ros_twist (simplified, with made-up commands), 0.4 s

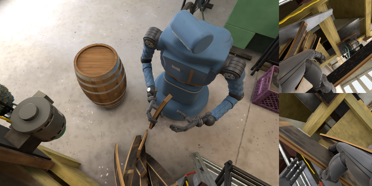R 535 -7 550, 36 93 -8, 93 -36 3, 36, tips 18 20 122, 26 76 124, 6 70 123, -15 75 120. L 513 97 622, 4 -99 10, -100 -4 1, 88, tips 17 6 124, 28 -99 125, 6 -99 125, -17 -99 121. Camera 937 116 1618, -41 -27 -87, -51 86 -3

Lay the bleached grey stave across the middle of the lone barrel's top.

right_twist: {linear: {x: 0.001, y: 0.000, z: 0.110}, angular: {x: 0.00, y: -0.02, z: 0.00}}
right_gripper: {position: 0.021}
right_thumb: {thumb_x: 0.000, thumb_y: 0.000, thumb_z: 0.000}
right_index: {index_x: 0.000, index_y: 0.000, index_z: 0.000}
right_middle: {middle_x: 0.000, middle_y: 0.000, middle_z: 0.000}
right_ring: {ring_x: 0.000, ring_y: 0.000, ring_z: 0.000}
left_twist: {linear: {x: -0.001, y: -0.001, z: 0.108}, angular: {x: 0.00, y: 0.00, z: 0.00}}
left_gripper: {position: 0.089}
left_thumb: {thumb_x: 0.000, thumb_y: 0.000, thumb_z: 0.000}
left_index: {index_x: 0.000, index_y: 0.000, index_z: 0.000}
left_middle: {middle_x: 0.000, middle_y: 0.000, middle_z: 0.000}
left_ring: {ring_x: 0.000, ring_y: 0.000, ring_z: 0.000}
